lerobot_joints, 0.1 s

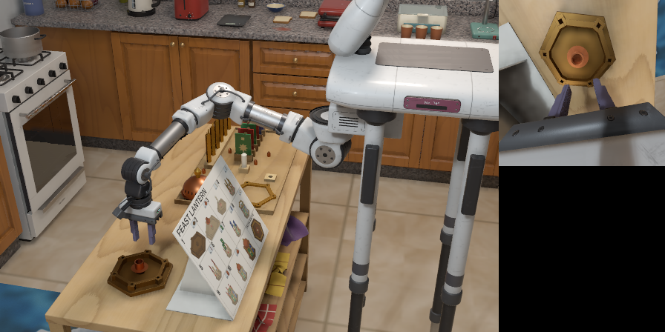R joints 9 110 -109 86 -68 74 -13, 733 300 109, 0 1 -100, 99 -11 0, 42. Torso joints 669. Base. Camera 62 1663 1181, 22 -84 -49, -97 -24 -2
{"j1.pos": 8.9, "j2.pos": 109.5, "j3.pos": -108.6, "j4.pos": 85.6, "j5.pos": -68.2, "j6.pos": 73.7, "j7.pos": -13.3, "grip.pos": 38, "t1.pos": 668.6, "forward.pos": 0.0, "left.pos": 0.0, "turn_left.pos": 0.0}

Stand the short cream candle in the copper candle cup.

{"j1.pos": 17.8, "j2.pos": 110.1, "j3.pos": -104.7, "j4.pos": 92.7, "j5.pos": -69.4, "j6.pos": 75.2, "j7.pos": -7.5, "grip.pos": 35, "t1.pos": 669.5, "forward.pos": 0.1, "left.pos": 0.1, "turn_left.pos": 0.0}
